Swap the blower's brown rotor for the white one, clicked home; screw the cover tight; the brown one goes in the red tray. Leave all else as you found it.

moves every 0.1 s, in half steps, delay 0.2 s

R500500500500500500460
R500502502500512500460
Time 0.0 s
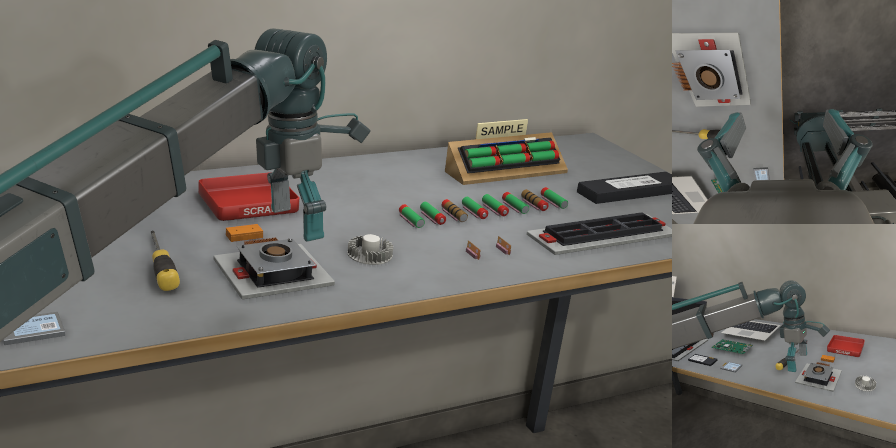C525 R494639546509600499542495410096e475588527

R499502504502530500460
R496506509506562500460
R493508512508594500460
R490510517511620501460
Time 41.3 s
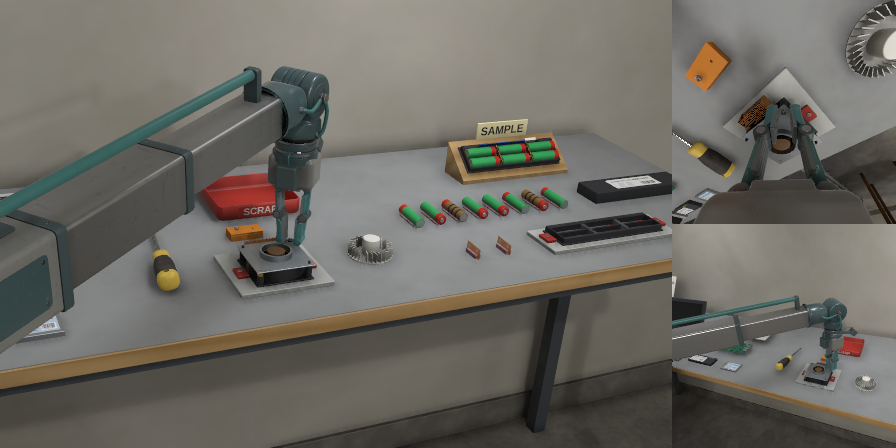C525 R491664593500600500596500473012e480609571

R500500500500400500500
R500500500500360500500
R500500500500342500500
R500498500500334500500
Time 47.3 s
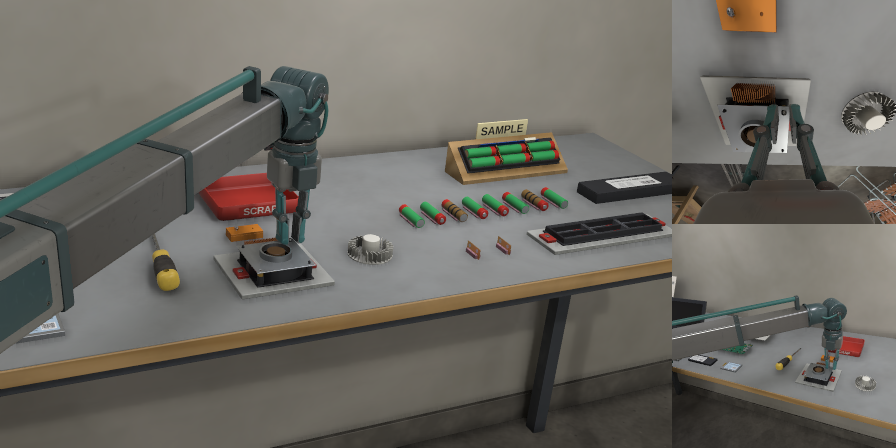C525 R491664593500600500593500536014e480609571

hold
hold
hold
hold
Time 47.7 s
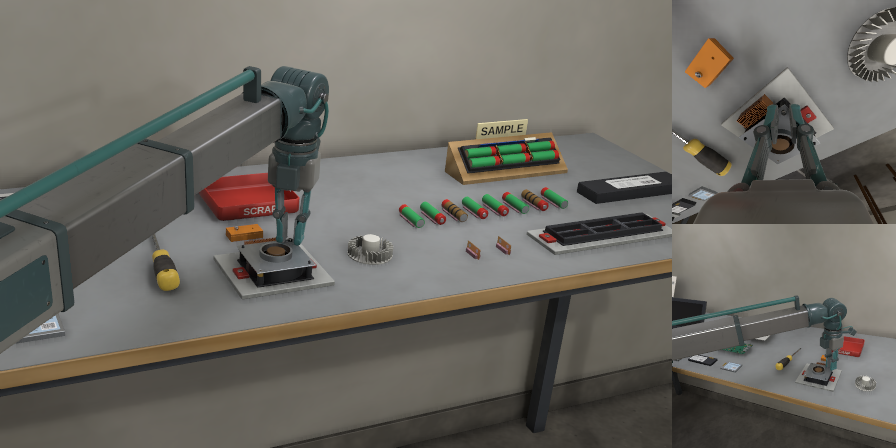C525 R491664593500600500597500475014e480609571

hold
R500500500500498500486
R500500500500486500500
R500500500500446500500
R500500500500398500500
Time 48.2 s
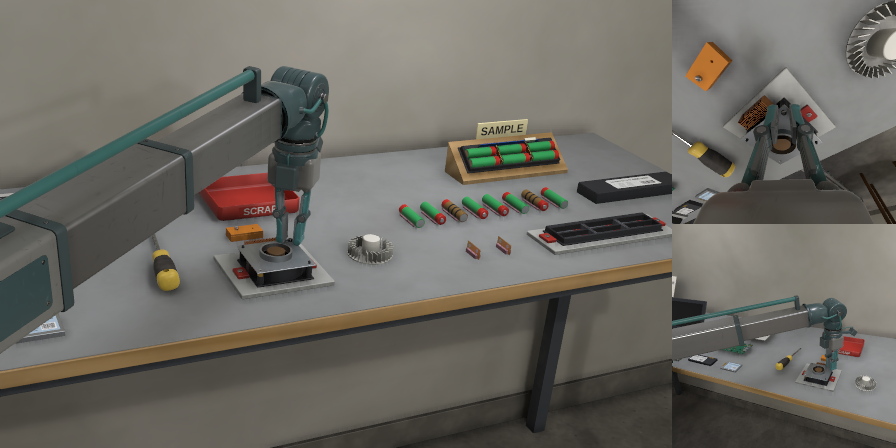C525 R491664593500600500596500473014e480609571

R500500500500360500500
R500500500500340500500
R500500500500334500500
R500500500500330500500
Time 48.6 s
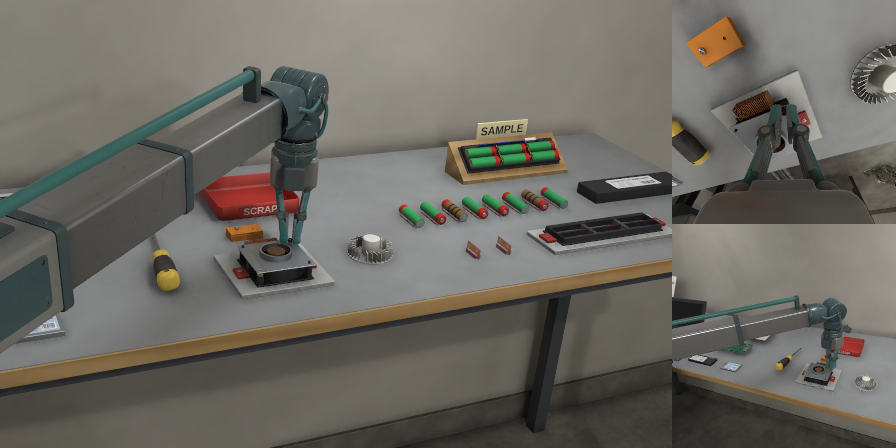C525 R491664593500600500599500513006e480609571

R500500500500330500500
R500500500500330500500
R500500500500330500500
R500500500500330500500
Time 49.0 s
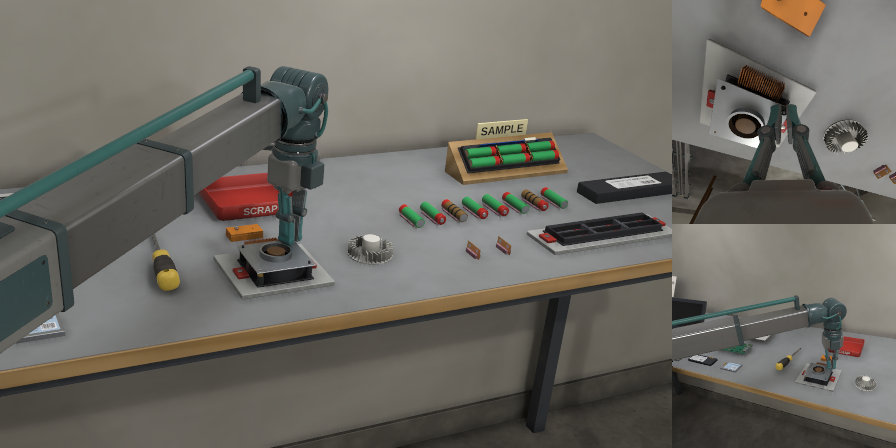C525 R491664593500600500553500585006e480609571

R500500500500330500500
R500500500500330500500
R500500500500330500500
R500500500500330500500
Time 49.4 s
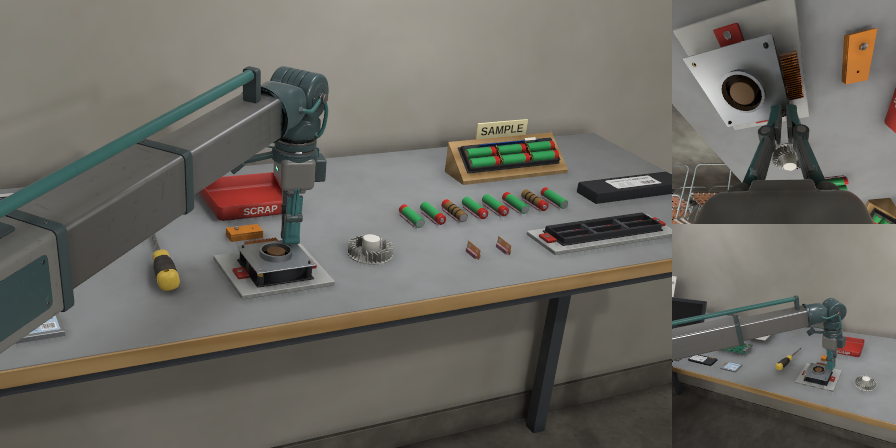C525 R491664593500600500467500594006e480609571

R500500500500330500500
R500500500500330498500
R500500500500330498500
R500500500500330498500
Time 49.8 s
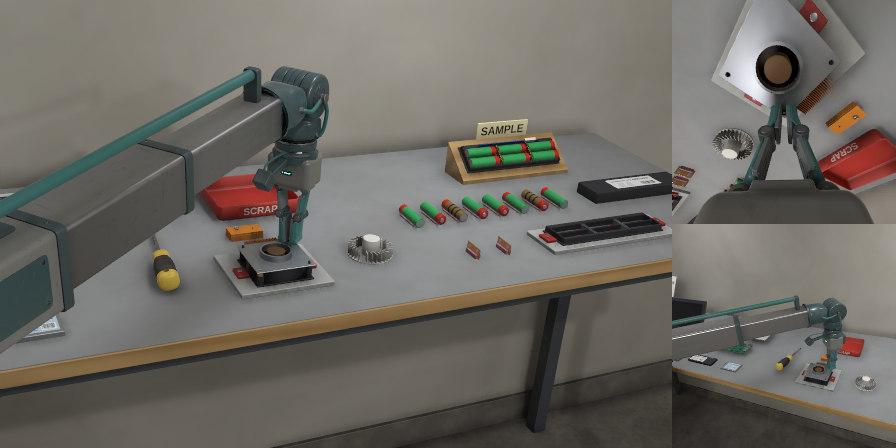C525 R491664593500600500405500533006e480609571

R500500500500330500500
R500500500500330500500
R500500500500330500500
R500500500500330500500
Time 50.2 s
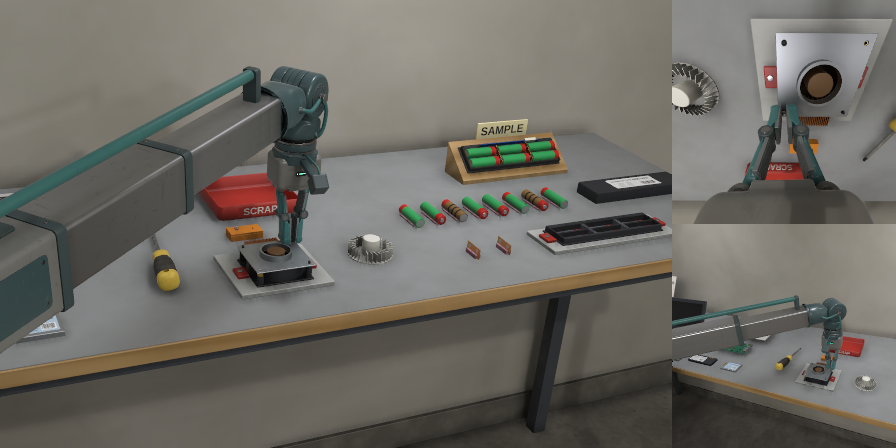C525 R491664593500600500416500446006e480609571

R500500500500330500500
R500500500500330500500
R500500500500328500500
R500500500500338500500
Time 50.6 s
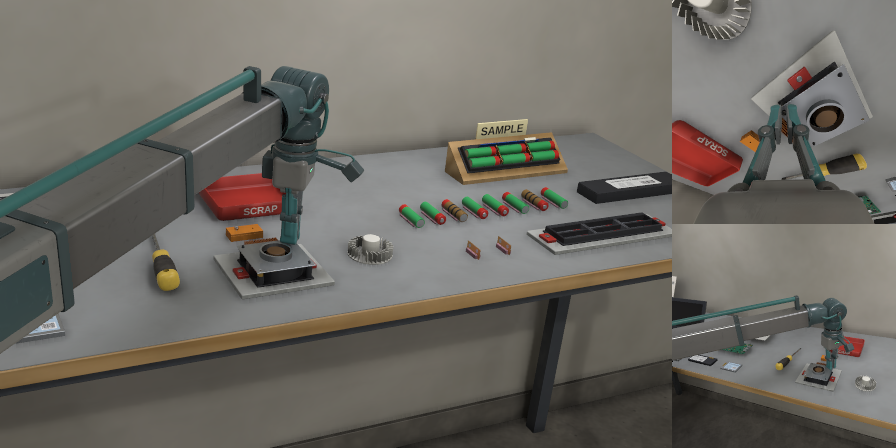C525 R491664593500600500489500401006e480609571

R500500500500378500500
hold
hold
hold
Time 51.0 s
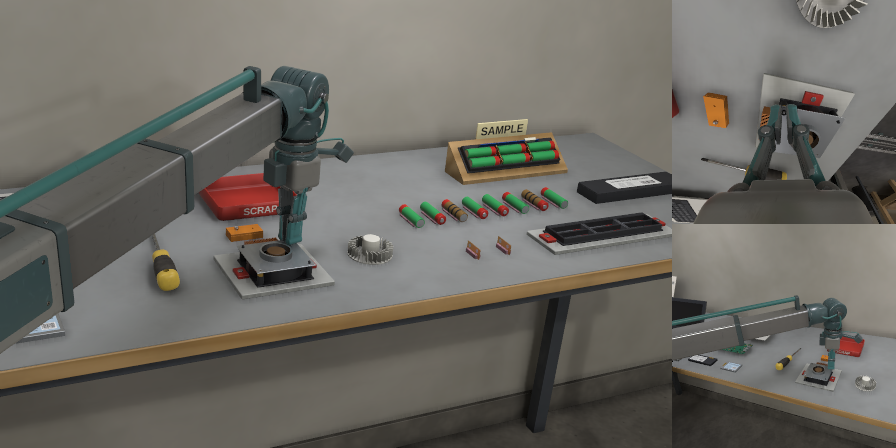C525 R491664593500600500568500426006e480609571

hold
hold
R500500500500502500510
R500500500500514500508
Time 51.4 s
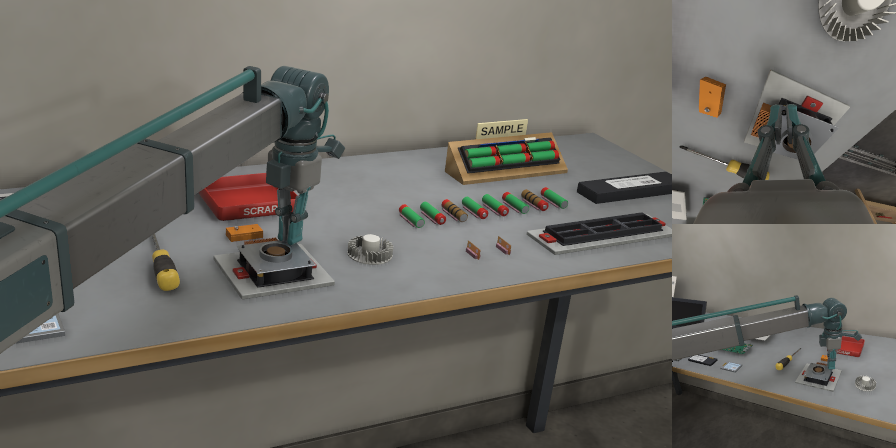C525 R491664593500600500577500436006e480609571

R500500500500554500500
R500500500500602500500
R500500500500640500500
R500500500500660500500
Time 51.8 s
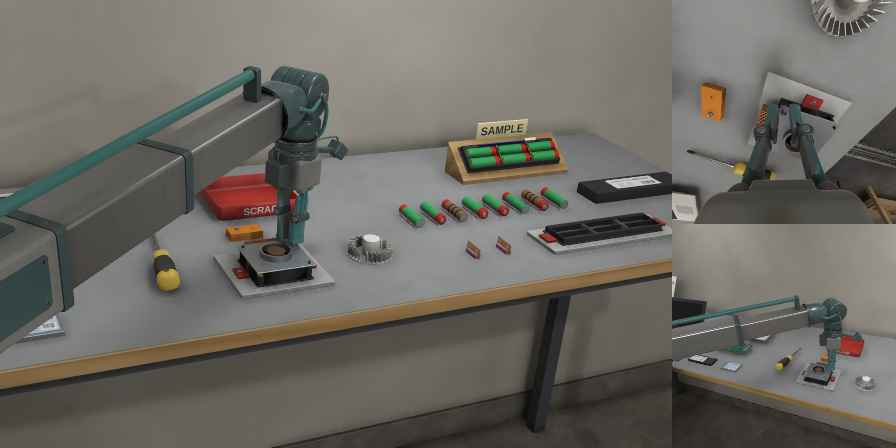C525 R491664593500600500568500426014e480609571

R500500500500666500500
R500500500500670500500
R500500500500670500500
R500500500500670500500
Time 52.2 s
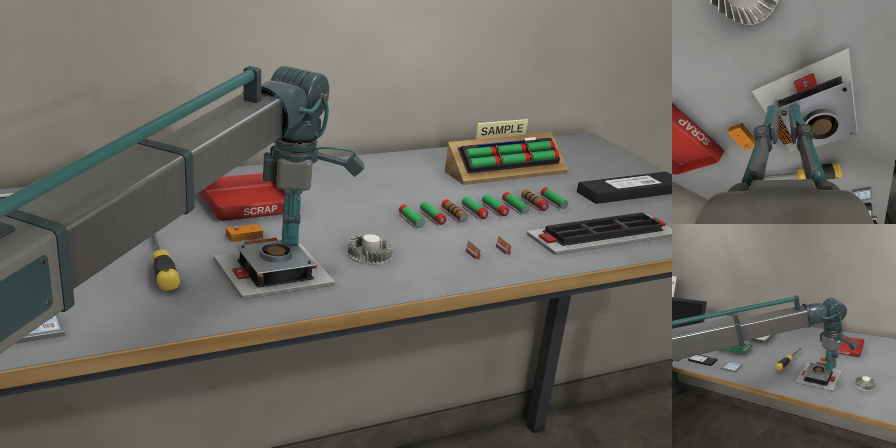C525 R491664593500600500492500400014e480609571

R500500500500670500500
R500500500500670500500
R500500500500670500500
R500500500500670500500
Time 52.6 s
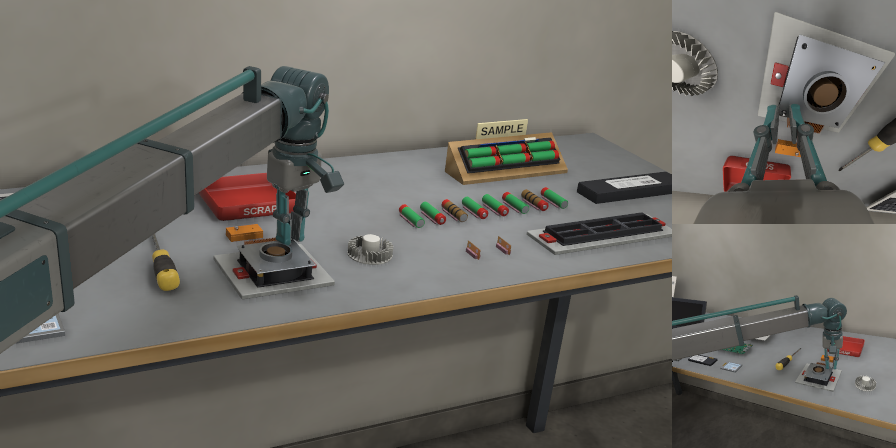C525 R491664593500600500417500444014e480609571

R500500500500670500500
R500500500500670500500
R500500500500670500500
R500500500500670500500
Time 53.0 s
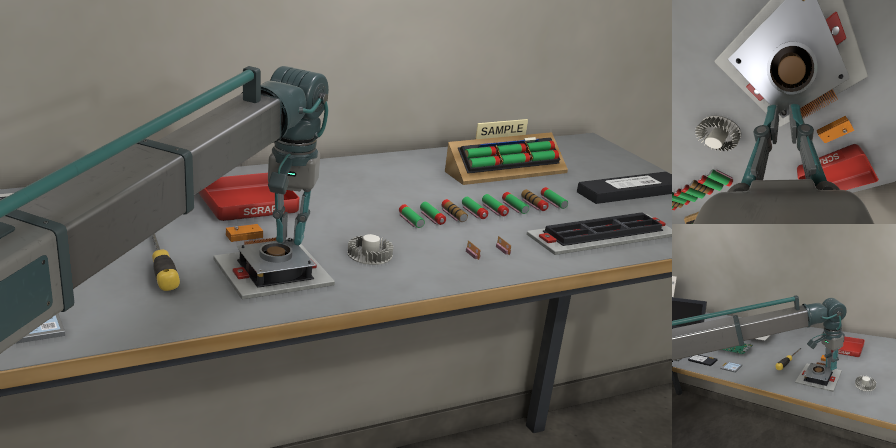C525 R491664593500600500405500530014e480609571

R500500500500670500500
R500500500500670500500
R500500500500670500500
R500500500500670500500
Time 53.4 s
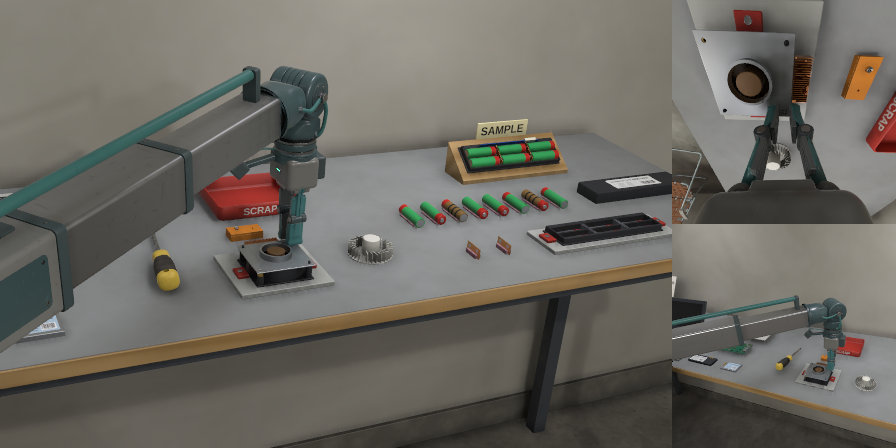C525 R491664593500600500454500589014e480609571

R500500500500670500500
R500500500500670500500
R500500500502670500500
R500500500502670500500
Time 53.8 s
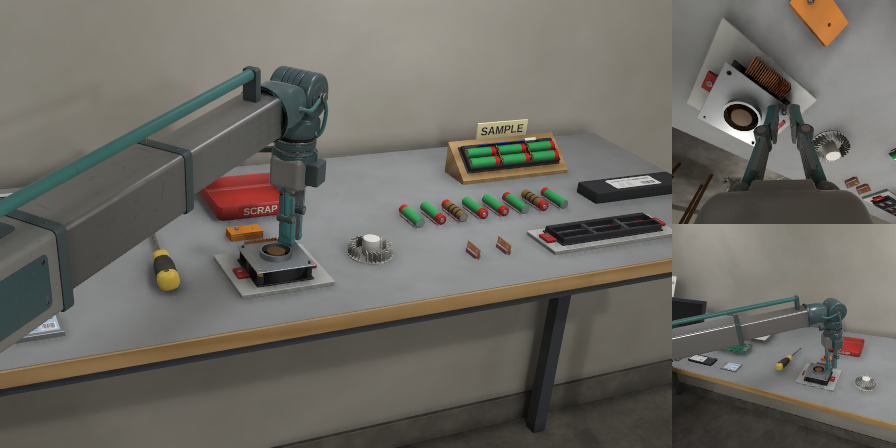C525 R491664593500600500551500586014e480609571

R500500500502670500500
R500500500500662500500
R500500500500620500500
R500500500500572500500
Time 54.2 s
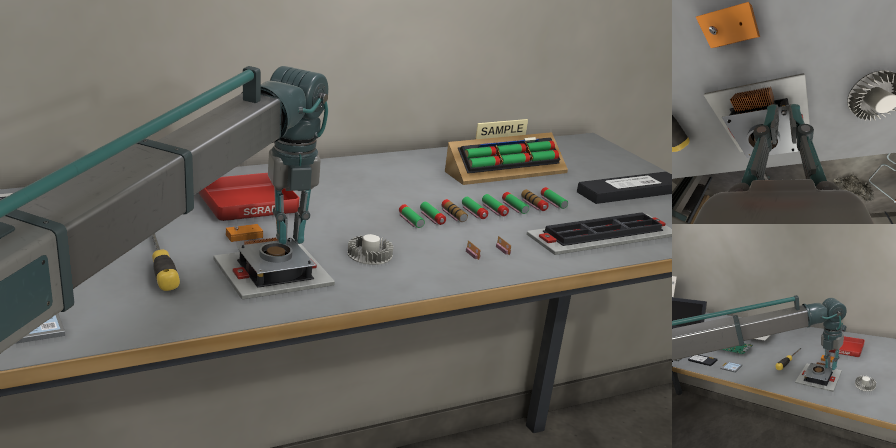C525 R491664593500600500599500514014e480609571

hold
hold
hold
hold
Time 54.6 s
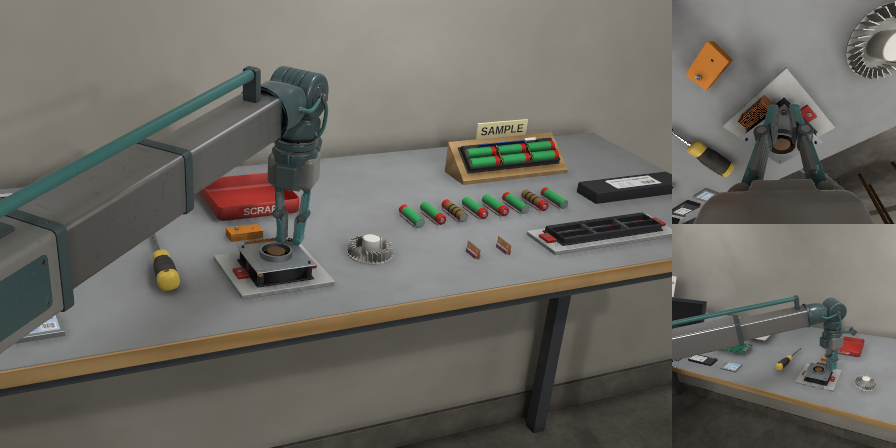C525 R491664593500600500596500473014e480609571

R500500500500498500486
R500500500500486500500
R500500500500444500500
R500500500500398500500
R500500500500360500500
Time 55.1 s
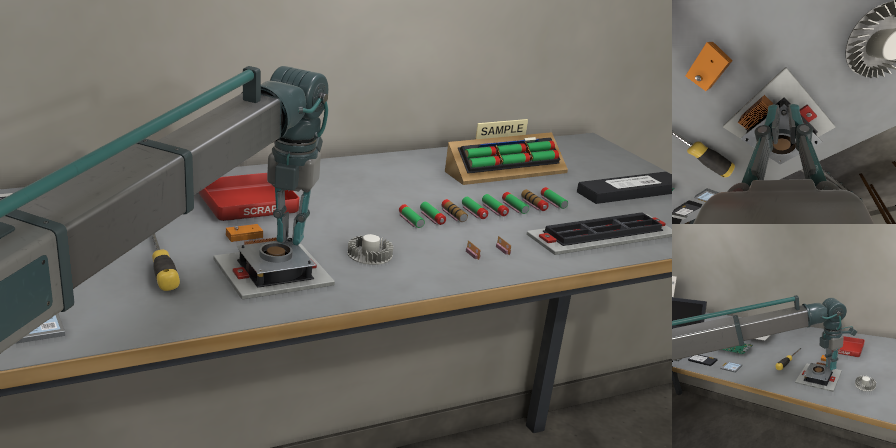C525 R491664593500600500596500474008e480609571

R500500500500340500500
R500500500500334500500
R500500500500330500500
R500500500500330500500
